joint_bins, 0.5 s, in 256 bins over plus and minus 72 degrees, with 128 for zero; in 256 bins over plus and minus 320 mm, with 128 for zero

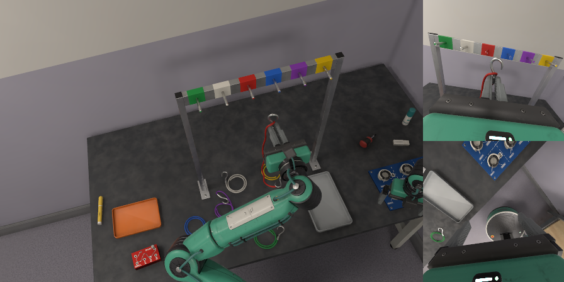R joints 110 6 -89 78 -71 97 -107, 573 74 225, 0 0 -100, 0 -100 0, 110. L joints 151 70 -106 118 42 -91 -117, 523 490 541, 81 58 -6, 58 -81 -1, 7. Torso joints 445. Camera -51 358 1365, 48 28 -83, 37 -92 -10

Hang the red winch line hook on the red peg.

128 128 128 128 128 128 128 255 121 122 124 113 113 123 130 0 128
